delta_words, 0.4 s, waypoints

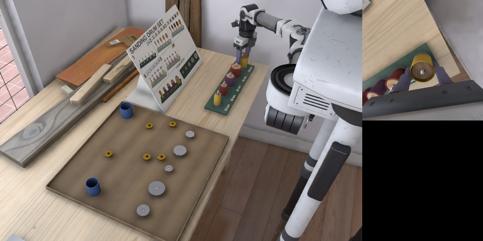R 297 886 1323, 1 100 0, 71 0 70, 54. Base. Camera 952, 1 70 71, 100 -1 0

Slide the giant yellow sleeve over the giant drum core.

R down 7 tipaway 0 close 2
